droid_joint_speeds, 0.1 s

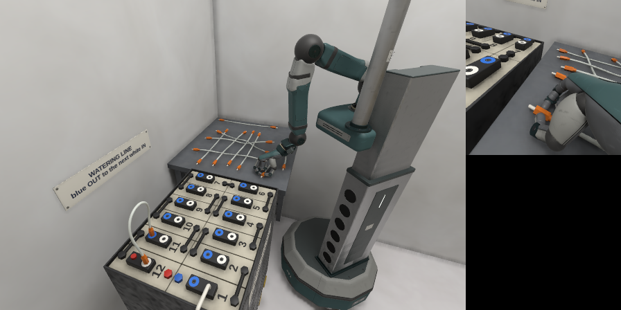R joints -78 59 129 -55 44, 123 452 841, -35 36 -87, 71 70 0, 2, tips 19 34 106, 18 57 109, 6 45 62. Torso joints 745. Base. Camera -580 872 1479, 78 -31 -54, -37 -93 -1

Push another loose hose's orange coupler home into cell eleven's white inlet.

[0.00, 0.00, 0.00, 0.00, 0.00, 1.00, 0.010, 0.030, -0.010, 0.010, -0.020, -0.020, 0.000, 0.000, 0.000, 0.000, 0.000, 0.000, 0.00]
